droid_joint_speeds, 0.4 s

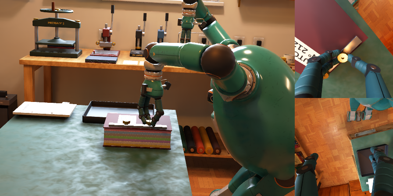R joints 136 89 -54 125 137 -112 -10, 308 -226 280, 0 0 -100, 0 100 0, 126, tips 0 -75 146, 12 74 147, -12 74 147. L joints 77 116 -38 136 112 -83 11, 343 335 98, 1 1 -100, -79 61 0, 15, tips 0 16 145, 12 -16 146, -12 -16 146. Torso joints 366. Base. Camera 69 1700 538, 20 -95 -25, -97 -22 5

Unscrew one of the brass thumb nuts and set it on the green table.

[0.00, 0.00, 0.00, 0.00, 0.00, 0.00, 0.00, 0.00, 0.000, 0.000, 0.000, 0.000, 0.000, 0.000, 0.000, 0.000, 0.000, -0.13, -0.01, 0.13, -0.02, 0.02, 0.00, 2.06, 1.00, 0.000, 0.012, 0.005, 0.000, -0.009, 0.002, 0.000, -0.007, 0.002, 0.000, 0.000, 0.000, 0.000]
